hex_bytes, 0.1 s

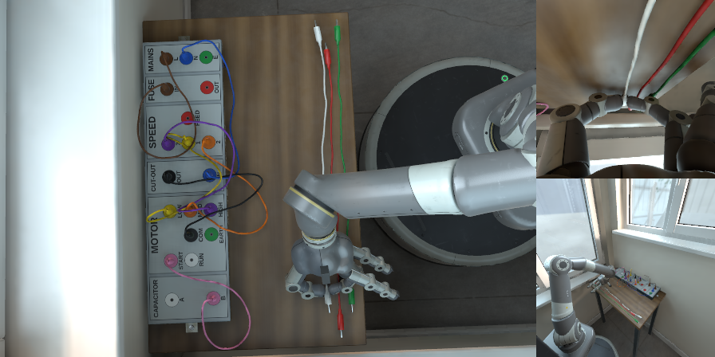R 100 1362 -67, 13 79 -60, 99 -7 13, 5, tips 0 -16 158, 30 122 159, 0 12 159, -30 122 159. Base. Camera 1373, -1 99 12, 100 1 0

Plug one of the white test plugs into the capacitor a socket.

7BE8077AB800800800FFF80080E7F78007DF8158007EF8058007E6812800800800
